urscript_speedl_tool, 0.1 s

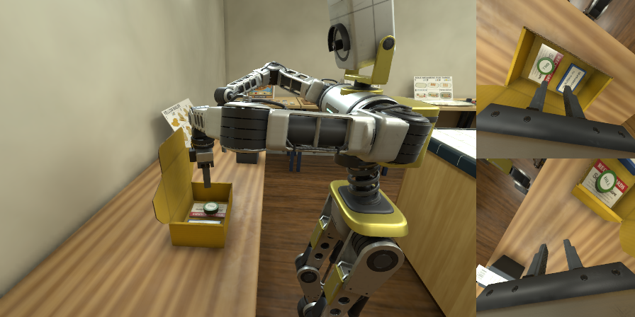R -45 344 895, 4 100 -6, -73 -1 -68, 32. L -104 366 661, 2 100 1, 18 1 -98, 32. Base. Camera 517, 0 40 92, 100 1 0

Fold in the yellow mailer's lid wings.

speedl(in_tool([-0.064, 0.171, -0.047, -0.06, 0.10, 1.11]), a=5) # right
rq_move(181) # right
speedl(in_tool([-0.076, 0.225, -0.038, 0.06, 0.09, -0.95]), a=5) # left
rq_move(182) # left
set_base([0.000, 0.000, 0.00])
